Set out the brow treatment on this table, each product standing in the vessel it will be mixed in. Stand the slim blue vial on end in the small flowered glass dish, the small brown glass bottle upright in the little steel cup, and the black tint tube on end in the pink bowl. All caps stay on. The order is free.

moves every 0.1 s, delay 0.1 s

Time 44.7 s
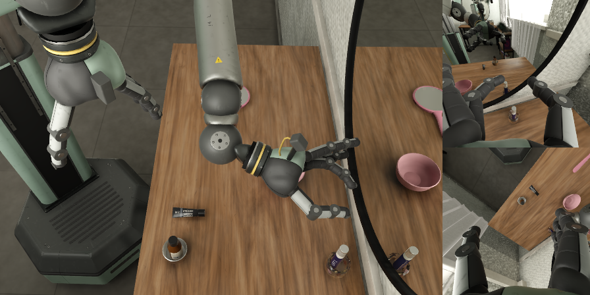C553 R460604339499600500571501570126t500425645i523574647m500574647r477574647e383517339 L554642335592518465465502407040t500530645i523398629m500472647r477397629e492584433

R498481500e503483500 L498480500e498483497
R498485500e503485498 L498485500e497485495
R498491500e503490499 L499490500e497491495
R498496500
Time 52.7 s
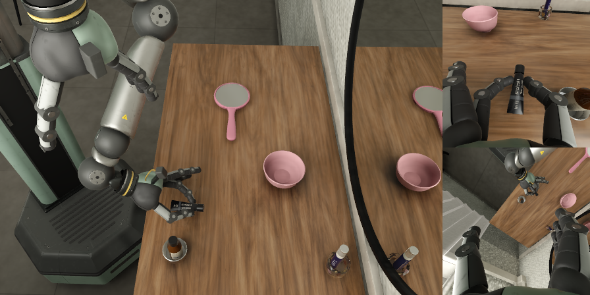C553 R460596339499600500571500570126t500425645i523574647m500574647r477574647e384510338 L481708363584555496495501400014t500521645i523412641m500489646r477407637e463625432

hold
hold
L502496501497497500500
L505493502493493501500
L510488505487488501500
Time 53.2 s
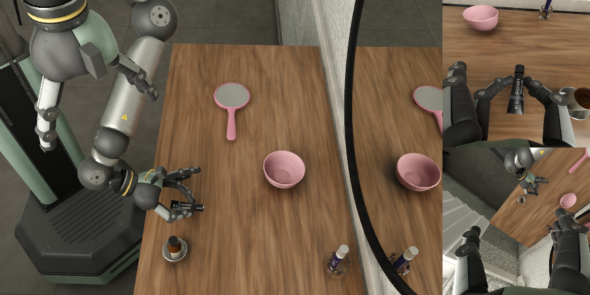C553 R460596339499600500571500570126t500425645i523574647m500574647r477574647e384510338 L482707363584555497498498400014t500521645i523412641m500489646r477407637e464624433

L514484507482482501500
L519481508478478502500
L522480509475474503500
L523483509473473502500
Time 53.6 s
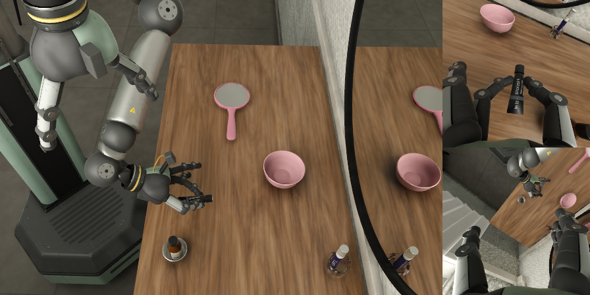C553 R460596339499600500571500570126t500425645i523574647m500574647r477574647e384510338 L489700366582557505526471408014t500521645i523412641m500489646r477407637e467624439

L523488510473473502500
L524492511473473502500t500494499i500501500m500508497r500501500
L525494511474473502500t500493498i500502501m500510496r500502501
L524496511474473502500t500492497i500503502m500512495r500502501
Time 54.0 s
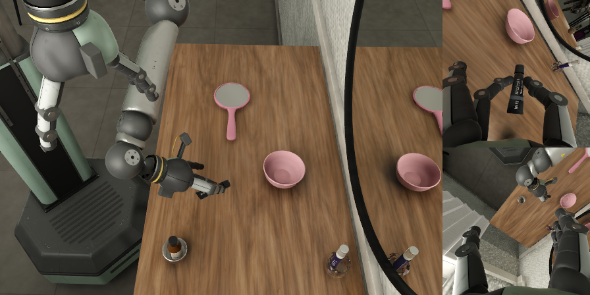C553 R460596339499600500571500570126t500425645i523574647m500574647r477574647e384510338 L498696370577563513556444439014t500521645i523413641m500489646r477408638e469625444

L524496511473473502500t500491497i500505503m500513494r500506504
L524496511473473502500t500490497i500504502m500515494r500507504
L524496511474473502500t500489497i500502501m500516493
L523497511474474502500i500502501r500504502e485513508
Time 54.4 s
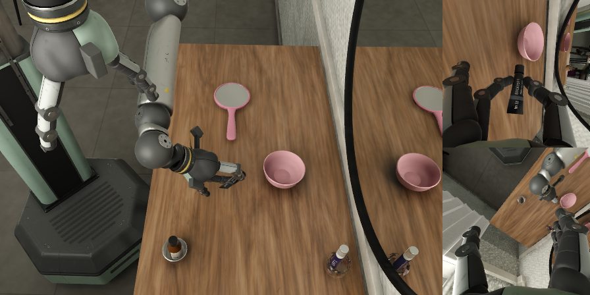C553 R460596339499600500571500570126t500425645i523574647m500574647r477574647e384510338 L510695375567573515574432500013t500520645i523418643m500489646r477414642e466629453

L522497510473473502500t500489496i500502501r500504502
L521497510474473502500r500504502
L522497510474473502500
L522497510474474502500
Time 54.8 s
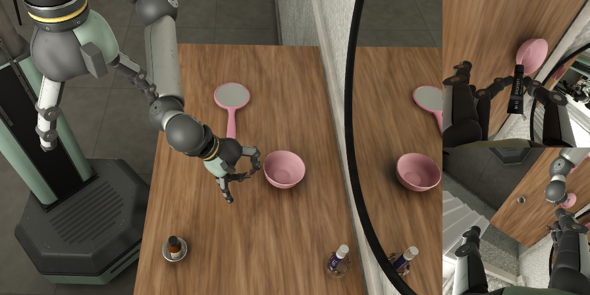C553 R460596339499600500571500570126t500425645i523574647m500574647r477574647e384510338 L521694380559580511564446554013t500520645i523419644m500489646r477419644e457636456

L523497511473473502500i500501500r500503501
L525499512473473502500
L525501512474473502500
L524503512477475502500i500502501
